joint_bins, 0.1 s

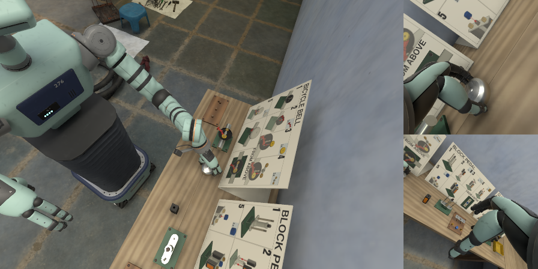R joints 118 81 -59 118 -126 117 -154, 458 -195 346, 0 0 -100, 100 0 0, 81, tips 13 -10 103, 18 89 104, 3 90 105. L joints 53 18 -12 88 48 -105 53, 640 149 14, 0 0 -100, -100 9 0, 52, tips 13 -6 104, 18 -70 105, 3 -71 105. Torso joints 177. Base. Camera 708 -102 751, -20 43 -88, 84 54 7

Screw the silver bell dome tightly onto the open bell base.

128 128 128 128 128 128 128 255 128 128 128 128 128 128 128 128 128 130 128 130 129 130 123 130 116 128 128 128 128 129 128 128 128 128 128 128 128 128
